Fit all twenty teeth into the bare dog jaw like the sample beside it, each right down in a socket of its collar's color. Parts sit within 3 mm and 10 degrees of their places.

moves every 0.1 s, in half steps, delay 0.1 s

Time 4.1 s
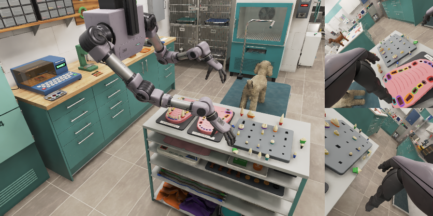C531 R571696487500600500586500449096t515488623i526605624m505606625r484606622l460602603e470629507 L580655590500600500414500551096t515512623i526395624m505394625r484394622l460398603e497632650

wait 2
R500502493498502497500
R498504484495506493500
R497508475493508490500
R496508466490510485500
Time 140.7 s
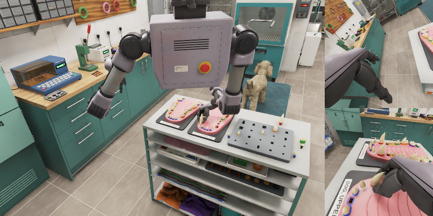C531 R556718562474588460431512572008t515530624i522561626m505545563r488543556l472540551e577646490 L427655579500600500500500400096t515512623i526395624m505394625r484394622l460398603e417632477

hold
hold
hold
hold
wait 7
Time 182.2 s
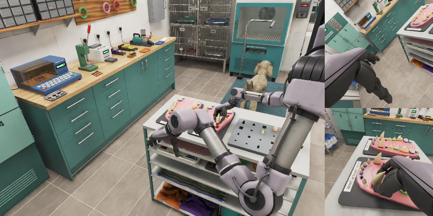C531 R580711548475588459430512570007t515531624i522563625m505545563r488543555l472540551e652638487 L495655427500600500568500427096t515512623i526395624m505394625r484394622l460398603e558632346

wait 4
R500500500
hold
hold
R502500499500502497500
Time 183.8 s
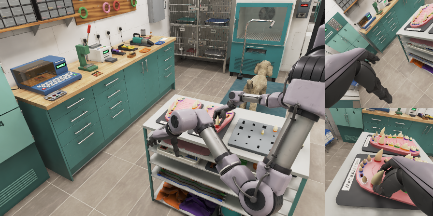C531 R580714548478590462432514572007t516531624i522563625m505545563r488543555l472540551e649637487 L495655427500600500568500427096t515512623i526395624m505394625r484394622l460398603e557632346

R505520497t500515495
hold
Rt498515495
hold
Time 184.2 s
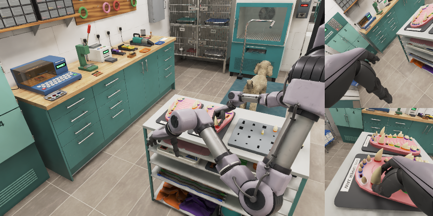C531 R579716548478590461432514572008t519531624i522564625m505545563r488543555l472540551e648637488 L495655427500600500568500427096t515512623i526395624m505394625r484394622l460398603e558632346

hold
Rt497515495
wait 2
R505492497
R510470497501498502500t497515496
R533466491507490510500
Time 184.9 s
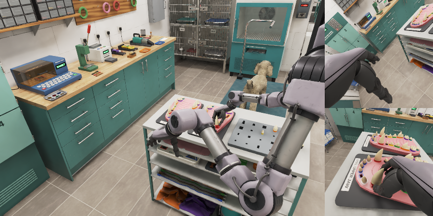C531 R580714548478590461432514572007t514532623i522563625m505545563r488543555l472540551e649637487 L495655427500600500568500427096t515512623i526395624m505394625r484394622l460398603e557632346

R561470486511482519500
R589486476513474525500t505515496
R601496473514470530500
R601500473510470532500
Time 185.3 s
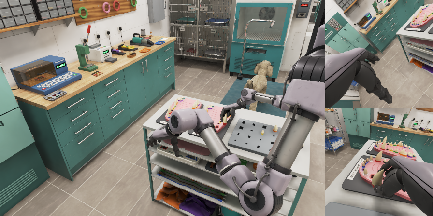C531 R594709544471589465421498561007t512532623i522563625m505545563r488543555l472540551e666643482 L495655427500600500568500427096t515512623i526395624m505394625r484394622l460398603e557632346

R593502476508472531500
R580510482505474528500
R566518485503480522500
R539524492500488514500
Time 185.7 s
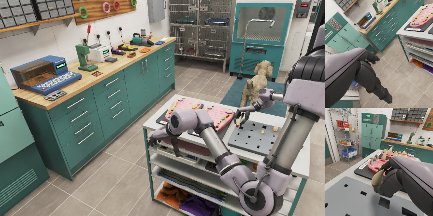C531 R612711539460584464413477544007t512532624i522563625m505545563r488543555l472540551e688641485 L495655427500600500568500427096t515512623i526395624m505394625r484394622l460398603e557632346

R519528496500494507500
R504518499t506515495i499484494
hold
hold
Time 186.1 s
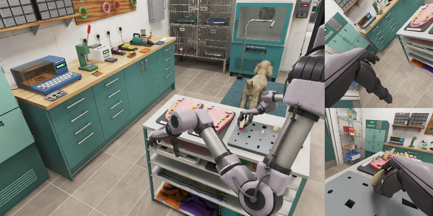C531 R616715538457582463413473540007t513532624i522563625m505545563r488543555l472540551e690640488 L495655427500600500568500427096t515512623i526395624m505394625r484394622l460398603e557632346

hold
hold
hold
hold
R497500500498500487500
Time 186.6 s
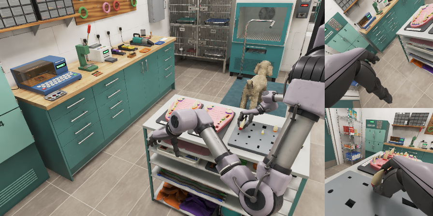C531 R616715538457582463413473540007t514531624i522563625m505545563r488543555l472540551e690640488 L495655427500600500568500427096t515512623i526395624m505394625r484394622l460398603e557632346

R494498499496500473500
R492500499496500471500
R493504500496500471500
R496504501499500481500
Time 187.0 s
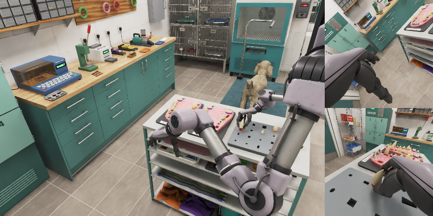C531 R615715538472588460409490541007t514531624i522563625m505545563r488543555l472540551e687641486 L495655427500600500568500427096t515512623i526395624m505394625r484394622l460398603e557632346

R497504502
R500504500
R500502500500500500500
hold
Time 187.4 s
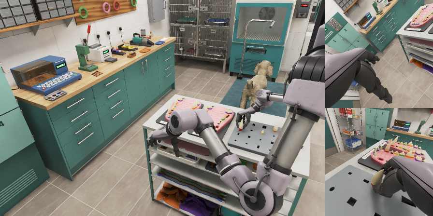C531 R615716538477589460409495541007t514531624i522563625m505545563r488543555l472540551e684642485 L495655427500600500568500427096t515512623i526395624m505394625r484394622l460398603e557632346

hold
R500500500
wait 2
Rt502508498i499492498
Rt500501500i500499500
R501500502t500499500i500501500
hold
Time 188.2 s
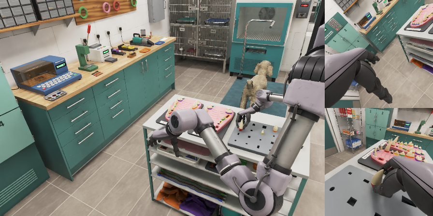C531 R615716538477589460409495541009t514530624i522564626m505545563r488543555l472540551e684642485 L495655427500600500568500427096t515512623i526395624m505394625r484394622l460398603e557632346

Rt500499500i500501500
R500500500
Rt500495500i500505500m500500501r500500501
Rt501491500i501508500m500499505r500498505l500499504
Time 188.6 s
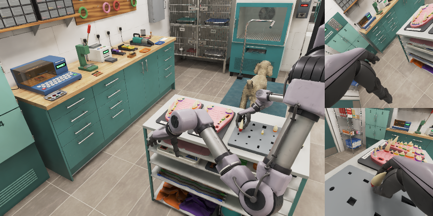C531 R615716538477589460409495541011t514528624i522565626m505545563r488543555l472540551e684642485 L495655427500600500568500427096t515512623i526395624m505394625r484394622l460398603e557632346

R497500500498496497500m500500506r500499505
R496500501496490491500m500500506r500499505l500499505
R492502503496486488500m500500506r500499505l500499504
R491502504495484486500m500499505r500499505l500499504
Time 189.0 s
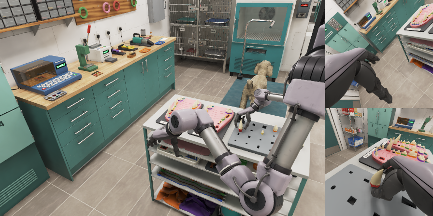C531 R615717538483589457407500537023t515520624i523573626m505544570r488541561l473539556e682641486 L495655427500600500568500427096t515512623i526395624m505394625r484394622l460398603e557632346

R492502503494482485500r500499504
R492502503495484486500
R496500501497492492500
hold
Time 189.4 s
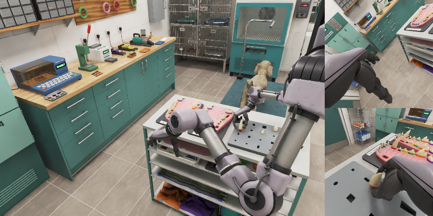C531 R614717538496588453404510526023t515520624i523573626m505543574r489540566l473538559e673640491 L495655427500600500568500427096t515512623i526395624m505394625r484394622l460398603e558632346

hold
hold
hold
R503502498500512500500t500503500i499496500
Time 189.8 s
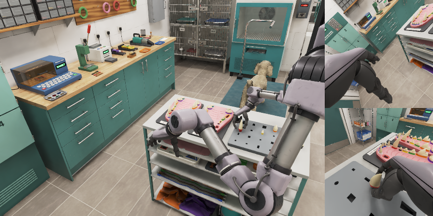C531 R614717538497588453404510525023t515520624i523573626m505543574r489540566l473538559e672639492 L495655427500600500568500427096t515512623i526395624m505394625r484394622l460398603e557632346

R505500497500524500500t500505500i499495500
R507500495500522500500i499495500
R503500498501514502500t500504500i499494500
R500500500501508502500t500503500i499495500
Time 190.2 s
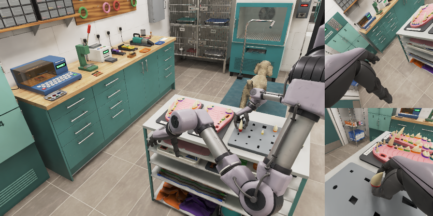C531 R614717538491588454408510538016t515524624i522568626m505543574r489540566l473538559e677641488 L495655427500600500568500427096t515512623i526395624m505394625r484394622l460398603e557632346

Rt500504500i499494500
Rt500504500i499494500
Rt500504500i499494500
Rt501503499i500496498
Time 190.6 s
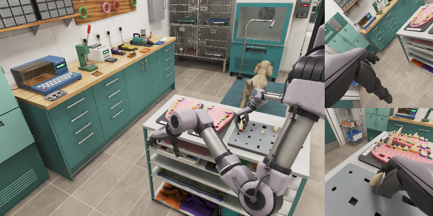C531 R614717538489588454409510540010t515527624i522562626m505543574r489540566l473538559e678642487 L495655427500600500568500427096t515512623i526395624m505394625r484394622l460398603e557632346

R500498500t501510497i499490496m500500498r500500498l500500498
R497486500t502516495i499485493m500500497r500500497
R490472503499502498500t502517495i499484494m500500497r500500497l500500498
R464468511499512498500i499484494m500500497r500500497l500500498
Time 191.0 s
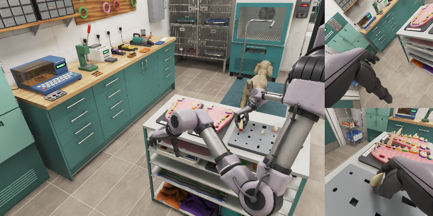C531 R614715538489588454409510540008t514528624i522560625m505543571r489540564l473538557e678642486 L495655427500600500568500427096t515512623i526395624m505394625r484394622l460398603e557632346

R433470520500520500500t504517496m500500497r500500497l500500498
R406482527500528500500i499484494m500500497r500500497l500500498
R393494532499534498500m500500497r500500497l500500498
R394498531500534497500
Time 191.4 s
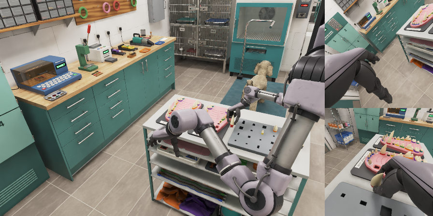C531 R598710543482588456417511555008t514529624i522560625m505543568r489540560l473538555e670642486 L495655427500600500568500427096t515512623i526395624m505394625r484394622l460398603e558632346

R404500527500530497500t504516495m500500497r500501497l500501498
R432508519500522500500
R465514510500512500500
R490512503502504499500i499483493m500501498r500501499l500501498
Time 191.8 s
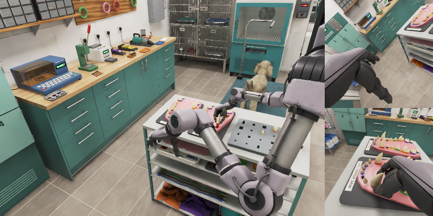C531 R580711548475588459429512570007t514529624i522561625m505543565r488541557l473539553e652638487 L495655427500600500568500427096t515512623i526395624m505394625r484394622l460398603e558632346

hold
hold
hold
hold
hold
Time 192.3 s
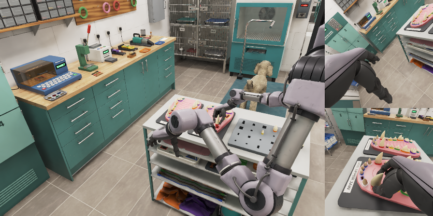C531 R579712548475588460430512570008t514529624i522560625m505544563r488542556l472540551e650637488 L495655427500600500568500427096t515512623i526395624m505394625r484394622l460398603e557632346

hold
R503504500498504497500
R504508502495506493500
R501512502
R500514503
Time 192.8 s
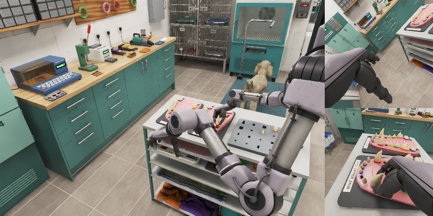C531 R580713548476588459432515572008t514529624i522560625m505544563r488542556l472540551e650637488 L495655427500600500568500427096t515512623i526395624m505394625r484394622l460398603e557632346

R500516500
R502516499
R502514499
R502510499
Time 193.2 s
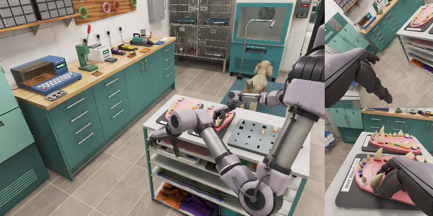C531 R580716548476588459432515572008t514529624i522560625m505544563r488542556l472540551e648636490 L495655427500600500568500427096t515512623i526395624m505394625r484394622l460398603e557632346

hold
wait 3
Rt505516495m500501500r500501500
hold
hold
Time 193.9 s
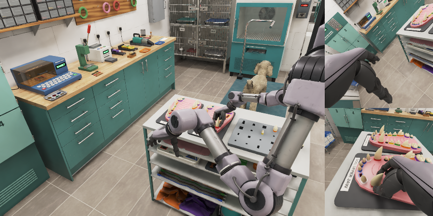C531 R580717548476588459432515572008t514529624i522560625m505544563r488542556l472540551e648636490 L495655427500600500568500427096t515512623i526395624m505394625r484394622l460398603e557632346

R500502500t502508498i499491497
Rt499500500i500499500m500499500r500499500
Rt500499500i500501500
hold
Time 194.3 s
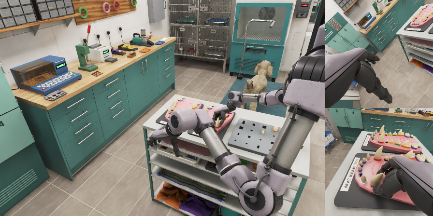C531 R580717548476588459432515572010t513528624i522561626m505545563r488543556l472540551e647635490 L495655427500600500568500427096t515512623i526395624m505394625r484394622l460398603e557632346

Rt501499500i500501500
hold
Rt500495500i500505500
Rt501493500i501509500m500499505r500499505l500499504
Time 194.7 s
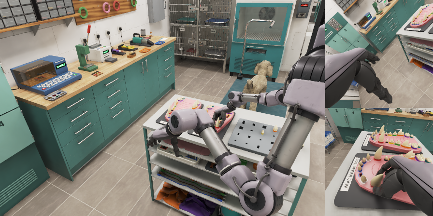C531 R580717548476588459432515572012t514527624i522563626m505544563r488542556l472540551e647635490 L495655427500600500568500427096t515512623i526395624m505394625r484394622l460398603e557632346

Rt501495500i501510499m500500506l501498505
R500496500t501499500i501509499m500500506r500499505l501498506
R500482500m500500506r500499505l500499504
R500464500i500499501m500500505r500499505l500500503
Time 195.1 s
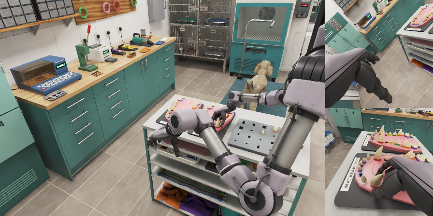C531 R580717548476588459432515572022t515521624i523573625m505544569r489541561l473538556e648636490 L495655427500600500568500427096t515512623i526395624m505394625r484394622l460398603e557632346

R500440500
R502426499i499496501m500500502l500500501
R513430494502494499500
R530454486504482499500
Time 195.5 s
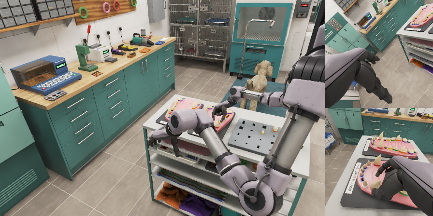C531 R580705548476588459432515572021t515522624i523572626m505544574r489540566l473538559e652639485 L495655427500600500568500427096t515512623i526395624m505394625r484394622l460398603e557632346

R560478470506466498500
R588494455509450496500
R608500445512440496500
R611500443513436498500
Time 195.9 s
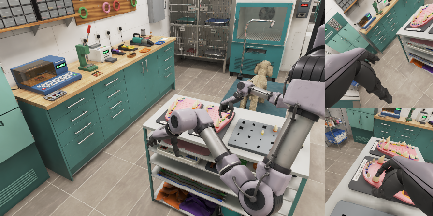C531 R592699542488591460418513555020t515522624i523571626m505543574r489540566l473538559e663642482 L495655427500600500568500427096t515512623i526395624m505394625r484394622l460398603e557632346

R611500443513434501500
R613500442513434501500
R616500442512436504500
R616502439512436504500
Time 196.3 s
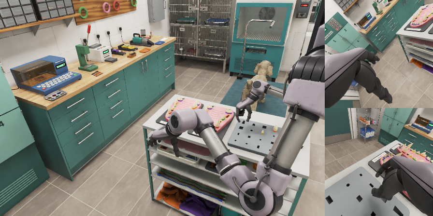C531 R617699530506595469401510512020t515522624i523571626m505543574r489540566l473538559e685644478 L495655427500600500568500427096t515512623i526395624m505394625r484394622l460398603e557632346

R618502441512434506500
R615502441510436507500
R616500442509436509500
R618500441508436511500
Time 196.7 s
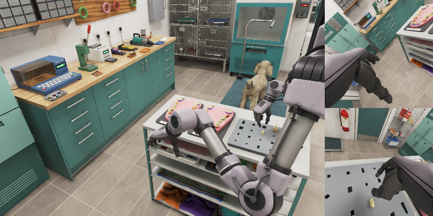C531 R642699518513598484406507466020t515522624i523571626m505543574r489540566l473538559e709638476 L495655427500600500568500427096t515512623i526395624m505394625r484394622l460398603e557632346

R617502444506436513500
R620502444506436513500
R619500443505436514500
R614502446502440513500
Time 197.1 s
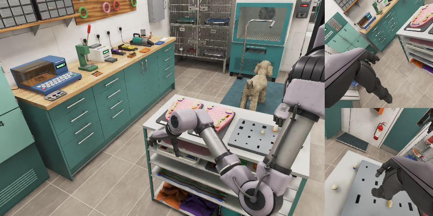C531 R668699506509600496432503426020t515522624i523571626m505543574r489540566l473538559e732622476 L495655427500600500568500427096t515512623i526395624m505394625r484394622l460398603e557632346

R595516454501448512500
R568532469500462507500
R539554482501478504500
R515568494
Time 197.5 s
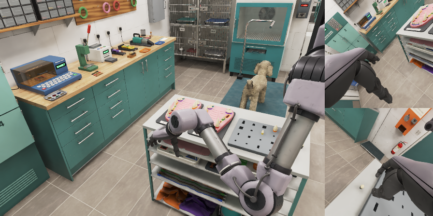C531 R688702496501600500465500406020t515522624i523571626m505543574r489540566l473538559e743609477 L495655427500600500568500427096t515512623i526395624m505394625r484394622l460398603e557632346

R500562497
R497542500499500498500
R498520501
hold
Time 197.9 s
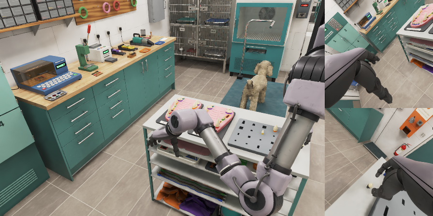C531 R690714495499600499468499405020t515522624i523571626m505543574r489540566l473538559e736621468 L495655427500600500568500427096t515512623i526395624m505394625r484394622l460398603e557632346

hold
hold
hold
R503510500t500503500i499495500
R503520500t500504500i499494500
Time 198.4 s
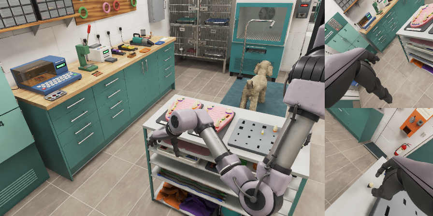C531 R690715495500600500468500405020t515522624i523571626m505543574r489540566l473538559e735622468 L495655427500600500568500427096t515512623i526395624m505394625r484394622l460398603e557632346

R502526499t500504500i499494499
R502526499502500499500t500504500i499493499
R500520500t500504500
R500514500t500504500
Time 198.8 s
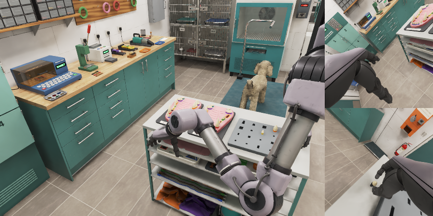C531 R690720495500600500468500405012t515526624i522563625m505543574r489540566l473538559e731625466 L495655427500600500568500427096t515512623i526395624m505394625r484394622l460398603e557632346

Rt500504500i500497500
Rt500504500i500497500
Rt500504500i500497500
Rt501500500i500499500
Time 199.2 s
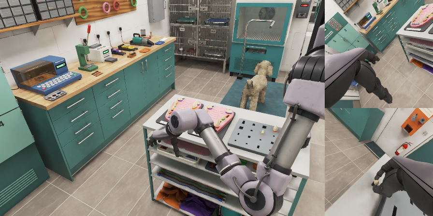C531 R690722495500600500468500405005t515531624i521558625m505543574r489540566l473538559e730627465 L495655427500600500568500427096t515512623i526395624m505394625r484394622l460398603e557632346

Rt501506498i500495498m500500499r500500499
R500498500t501512496i499489495m500500497r500500497l500500498
R500486500t502517494i499485493
R500468500t502515495m500500497r500500497l500500497
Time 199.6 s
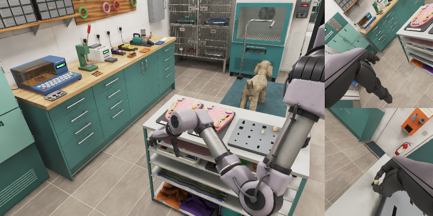C531 R690722495500600500468500405002t515533624i521557625m505543573r489540565l473538559e730626465 L495655427500600500568500427096t515512623i526395624m505394625r484394622l460398603e557632346

R501442502i499486494m500500497r500500497
R500424503500502500500m500500497r500500497l500500498
R490422507500506500500m500500497r500500497l500500498
R473428514498512501500
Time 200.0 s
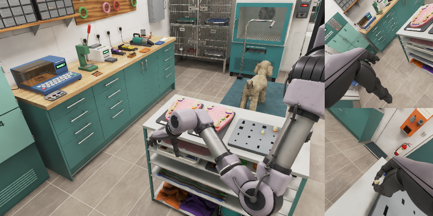C531 R690710495501600501468501405001t513533623i521557624m505544569r489540561l473538556e739617470 L495655427500600500568500427096t515512623i526395624m505394625r484394622l460398603e557632346

R442456532498524501500m500500497r500501497l500501498
R413480550498538501500
R396496557498546501500t504515495m500500497l500501498
R395500560498546501500r500501499l500501498
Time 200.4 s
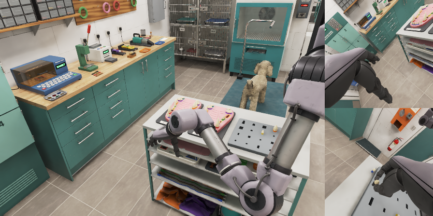C531 R678700502501600500451500413001t513534623i521557624m505544566r488541557l473538553e740613479 L495655427500600500568500427096t515512623i526395624m505394625r484394622l460398603e558632346

R392500562500546503500
R390500563501548502500m500501499r500501499l500501499
R390502563500550500500
R392502562500548500500
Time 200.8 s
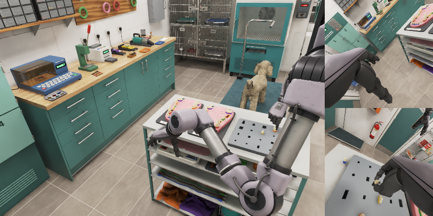C531 R655700515500600499424499435001t514534623i521557624m505544564r488542556l472539551e724628478 L495655427500600500568500427096t515512623i526395624m505394625r484394622l460398603e558632346

R390500563501548502500
R392500562501548502500
R394500561501548502500
R390500563501550502500
